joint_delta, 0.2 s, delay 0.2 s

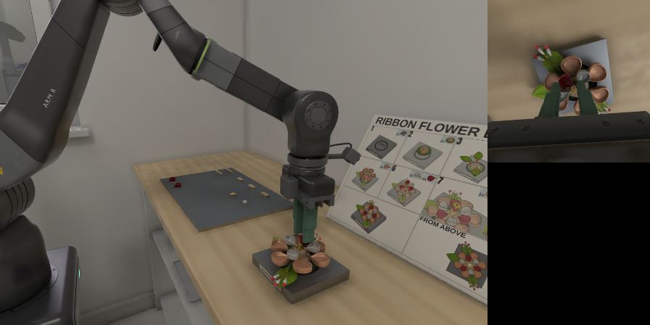R joints 17 43 74 0 62 -7, 573 -226 74, 0 0 -100, -18 -98 0, 24. Torso joints 384. Base. Camera 247 -601 346, 45 85 -27, 88 -47 -1

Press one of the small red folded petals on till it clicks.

R512491521498488945486 B500500500
